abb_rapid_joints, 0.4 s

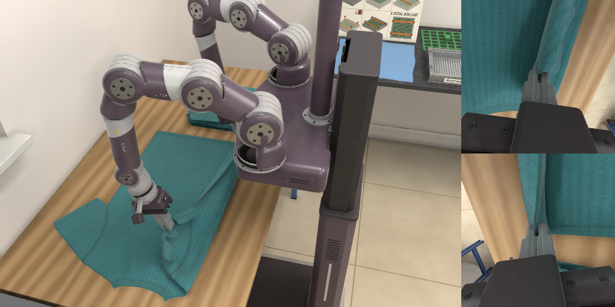R joints 19 64 17 112 -2 11 -107, 233 -250 52, -40 13 -91, 92 2 -40, 4. L joints 15 53 16 109 0 21 -105, 314 258 109, -31 -8 -95, -95 2 31, 3. Torso joints 826. Base. Camera -136 1018 1090, 24 -73 -65, -96 -28 -4
T_ROB_R: MoveAbsJ [19.0,64.2,17.4,111.8,-1.9,11.2,-106.7], vmax, fine, tool0;
T_ROB_R: g_MoveTo 3.8;
T_ROB_L: MoveAbsJ [15.2,52.9,15.7,109.0,-0.4,20.9,-105.2], vmax, fine, tool0;
T_ROB_L: g_MoveTo 3.3;
Set_torso [826.0];
Set_base [0.0,0.0,0.0];

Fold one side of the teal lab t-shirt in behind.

T_ROB_R: MoveAbsJ [18.3,71.1,13.0,102.3,-0.1,28.3,-107.9], vmax, fine, tool0;
T_ROB_L: MoveAbsJ [14.1,64.4,11.3,95.0,-0.3,35.9,-104.1], vmax, fine, tool0;
T_ROB_L: g_MoveTo 3.6;
Set_base [0.2,0.0,0.0];
